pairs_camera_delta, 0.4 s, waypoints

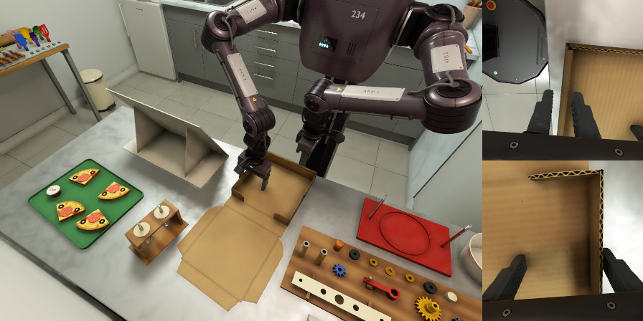R 42 77 931, -3 67 74, -83 -43 35, 86. L 232 -2 917, -1 68 73, -55 61 -57, 22. Base. Camera 750, 0 -68 -73

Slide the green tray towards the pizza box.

R: position x=+0 y=-35 z=-34 rotation rx=+0.3 ry=-0.3 rz=+0.3 grip=+4 | L: position x=+0 y=+1 z=+0 rotation rx=+0.1 ry=+0.0 rz=+0.0 | base forward=+0 left=+0 turn_left=+0.0
